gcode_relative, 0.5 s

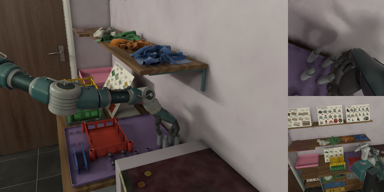R 618 -574 133, 0 1 -100, 81 -59 0, 41, tips 15 19 125, 21 74 125, 4 75 125, -13 75 122, -28 77 110. Base. Camera -66 -1144 679, 64 67 -38, 73 -69 1

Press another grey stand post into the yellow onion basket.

G91 G1 X-1.5 Y-2.2 Z-17.7 A0.1 B-0.4 C-0.5 S31.0
M100 (thumb) -0.5 6.2 0.0
M100 (index) 0.0 -4.0 0.0
M100 (middle) 0.0 -5.3 0.0
M100 (ring) 0.0 -6.0 0.0
M100 (little) 0.0 -3.8 -0.6
